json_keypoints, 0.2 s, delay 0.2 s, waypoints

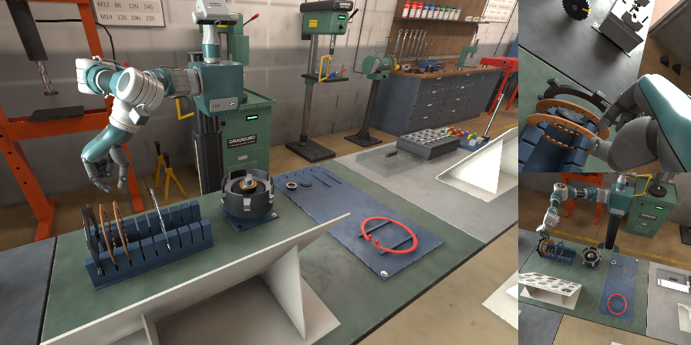R 583 -461 212, 1 4 -100, -5 -100 -4, 3, tips 16 34 124, 16 60 125, 6 43 74, -10 40 66, -22 39 59. Base. Camera 1167 -427 524, -75 45 -49, 50 86 2
{"arm": {"points": [581.2, -465.0, 332.0, 583.2, -449.3, 212.5, 582.2, -472.2, 211.6], "thumb": [15.5, 33.7, 123.9], "index": [15.6, 60.0, 125.0], "middle": [6.4, 43.3, 74.3], "ring": [-9.8, 40.4, 65.9], "little": [-21.6, 39.4, 59.3]}, "base": [0.0, 0.0, 0.000]}

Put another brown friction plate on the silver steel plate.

{"arm": {"points": [586.1, -473.9, 331.3, 586.7, -462.1, 211.3, 586.4, -485.2, 211.2], "thumb": [16.1, 33.1, 123.9], "index": [15.0, 60.3, 125.0], "middle": [6.3, 43.2, 74.3], "ring": [-9.8, 40.2, 65.2], "little": [-20.9, 39.5, 59.5]}, "base": [0.0, 0.3, 0.000]}
